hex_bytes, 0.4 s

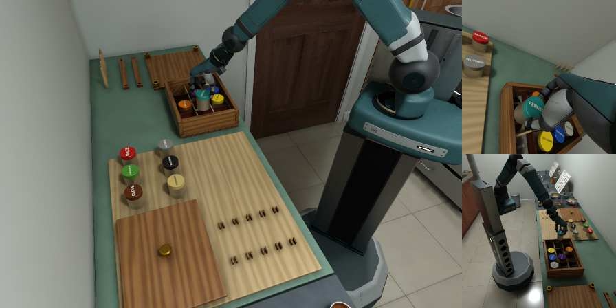R -96 602 931, 1 100 -1, -93 1 38, 31, tips 15 15 125, 15 76 125, 6 45 67. Base. Camera 767, 0 70 72, 100 -1 0

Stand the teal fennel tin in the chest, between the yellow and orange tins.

4E0A0D8327FE80892AD6D800800800800800800800800800800800800
